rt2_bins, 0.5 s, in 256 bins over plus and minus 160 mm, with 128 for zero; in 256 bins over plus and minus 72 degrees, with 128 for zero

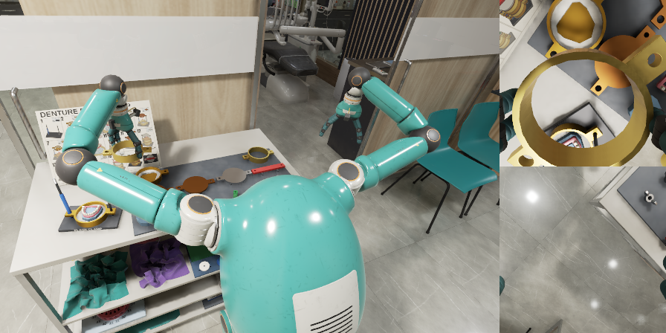R 324 -412 262, 0 0 -100, 67 74 0, 126, tips 0 -75 146, 12 74 147, -12 74 147. L 539 370 214, 0 0 -100, -80 -60 0, 97, tips 0 59 146, 12 -55 147, -12 -56 147. Base. Camera -382 333 810, 71 -36 -61, -39 -92 8

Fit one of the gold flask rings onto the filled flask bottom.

0 128 128 128 128 128 128 0 128 128 128 128 128 128 128 128 128 100 228 142 128 128 119 89 128 128 128 128 128 128 128 128 128 128 128 128
